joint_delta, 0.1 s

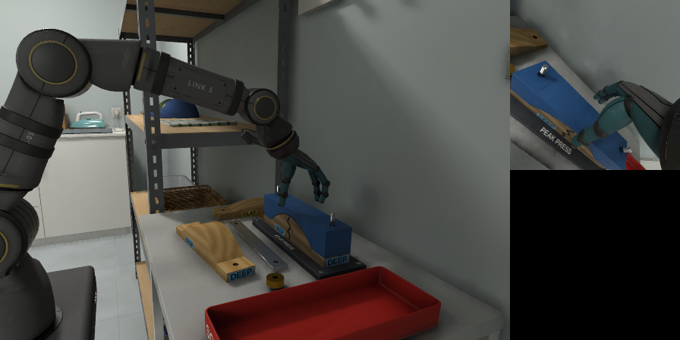R joints 1 17 -1 90 3 37 -4, 581 0 920, 0 0 -100, 100 0 0, 76, tips 13 -5 105, 17 83 105, 3 83 105. Torso joints 404. Base. Camera 229 -571 1118, 39 90 -20, 92 -40 1

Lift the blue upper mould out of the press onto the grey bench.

R502510501524503465497500t500501500i500500500m500500500 B500500500
